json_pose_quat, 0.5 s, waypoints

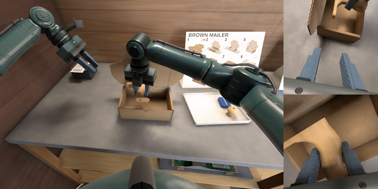R 513 1 117, 13 -3 -99, -32 -95 -1, 38. L 563 199 206, -2 -60 -80, -100 4 0, 34. Base. Head 0 43. Camera 112 0 475, 73 0 -68, 0 -100 0
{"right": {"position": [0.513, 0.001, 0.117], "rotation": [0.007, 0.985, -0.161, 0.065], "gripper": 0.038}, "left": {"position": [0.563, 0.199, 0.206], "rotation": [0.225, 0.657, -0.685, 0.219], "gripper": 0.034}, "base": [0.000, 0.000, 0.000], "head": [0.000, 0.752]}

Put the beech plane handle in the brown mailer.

{"right": {"position": [0.531, 0.000, 0.044], "gripper": 0.028}}
